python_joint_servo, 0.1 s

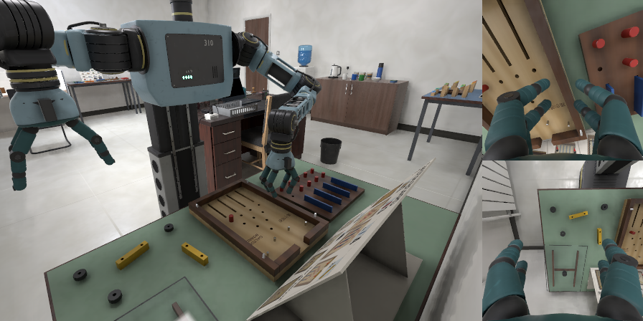R joints 83 111 -77 134 96 -92 -67, 289 -410 1079, 0 0 -100, 0 100 0, 112, tips 19 -66 131, 19 66 131, -19 66 131, -19 -66 131. L joints 51 36 -83 108 55 -83 -37, 377 91 857, 1 -2 -100, 33 94 -1, 36, tips 19 26 131, 19 -26 131, -19 -26 131, -19 26 131. Torso joints 780. Base. Camera 786 -434 1256, -68 61 -41, 67 74 -2
right.servo_j([1.442, 1.945, -1.346, 2.339, 1.677, -1.613, -1.170])
right.gripper.move(0.112)
right.move_thumb(0.019, -0.066, 0.131)
right.move_index(0.019, 0.066, 0.131)
right.move_middle(-0.019, 0.066, 0.131)
right.move_ring(-0.019, -0.066, 0.131)
left.servo_j([0.895, 0.631, -1.445, 1.894, 0.962, -1.457, -0.650])
left.gripper.move(0.036)
left.move_thumb(0.019, 0.026, 0.131)
left.move_index(0.019, -0.026, 0.131)
left.move_middle(-0.019, -0.026, 0.131)
left.move_ring(-0.019, 0.026, 0.131)
torso.move(0.780)
base.move(0.000, 0.000, 0.000)

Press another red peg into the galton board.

right.servo_j([1.442, 1.944, -1.345, 2.338, 1.677, -1.615, -1.169])
left.servo_j([0.939, 0.863, -1.474, 1.941, 1.046, -1.364, -1.126])
left.move_thumb(0.019, 0.026, 0.130)
left.move_ring(-0.019, 0.025, 0.131)
